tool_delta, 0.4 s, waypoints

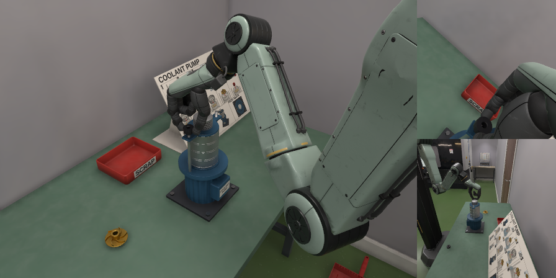R -43 404 621, 0 100 0, -88 0 47, 8, tips 19 37 148, 21 77 150, 8 51 86, -13 48 76. Camera 678, 1 58 82, 100 -1 0

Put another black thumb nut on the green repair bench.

R499500492500501471492t503520494i503478493m501500493r500501495
